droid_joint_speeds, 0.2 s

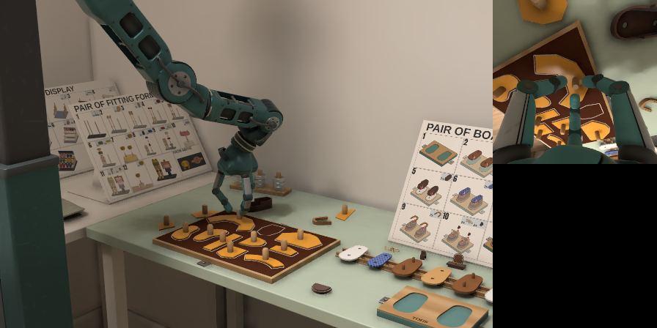R joints 20 29 45 23 -107 35, 453 -95 808, 0 0 -100, 57 -82 0, 28, tips 0 -23 152, 19 11 151, -20 11 151. Torso joints 790. Base. Camera -736 -1102 1349, 74 61 -27, 63 -77 -1

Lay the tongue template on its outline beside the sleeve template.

[-0.04, -0.46, 1.12, 0.05, -0.32, 0.14, 0.69, 0.000, 0.000, 0.000, 0.000, 0.000, 0.000, 0.000, 0.000, 0.000, 0.000, 0.000, 0.000, 0.00]
